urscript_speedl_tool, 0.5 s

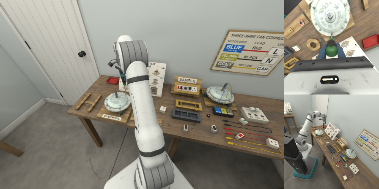R -139 481 708, 0 100 0, -77 -1 64, 31. Base. Head -35 43. Camera 706, 0 68 74, 100 0 0

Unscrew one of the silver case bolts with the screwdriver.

speedl(in_tool([0.005, 0.000, 0.001, -0.01, 0.00, 2.24]), a=5)
rq_move(205)
set_base([0.000, 0.000, 0.000])
set_head([0.00, 0.00])
